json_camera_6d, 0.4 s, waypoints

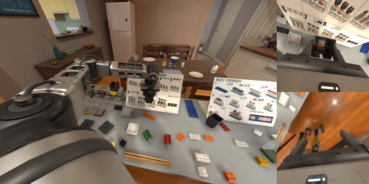R 347 318 111, 0 79 61, 71 44 -56, 110. L 74 15 625, 4 53 85, 100 5 -7, 57. Base. Head 45 38. Camera 579, 0 -79 -61
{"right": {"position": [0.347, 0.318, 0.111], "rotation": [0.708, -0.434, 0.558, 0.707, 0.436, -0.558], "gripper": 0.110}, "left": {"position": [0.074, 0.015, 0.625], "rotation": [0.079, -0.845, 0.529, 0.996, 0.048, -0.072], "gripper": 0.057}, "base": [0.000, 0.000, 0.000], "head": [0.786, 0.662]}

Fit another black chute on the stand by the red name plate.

{"right": {"position": [0.347, 0.318, 0.111], "rotation": [0.708, -0.434, 0.558, 0.707, 0.435, -0.558], "gripper": 0.110}, "left": {"position": [-0.059, -0.060, 0.629], "rotation": [0.108, -0.844, 0.526, 0.993, 0.071, -0.091], "gripper": 0.047}, "base": [0.000, 0.000, 0.000], "head": [0.785, 0.662]}
